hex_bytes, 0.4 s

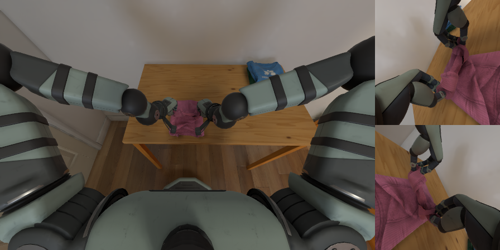R 65 467 325, 2 98 21, -38 -19 90, 0, tips 15 37 102, 18 51 105, 3 48 104, -11 46 102. L -68 467 333, -1 98 21, -44 19 -88, 1, tips 14 -36 103, 17 -51 105, 4 -48 105, -11 -43 102. Base. Head 0 60. Camera 563, 0 87 50, 100 0 0

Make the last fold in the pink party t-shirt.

89D6CA9187AE7E4801FFF80080080080080080080080080080080080088C94192484E7C9804FFF800800800800800800800800800800800800800800800800800
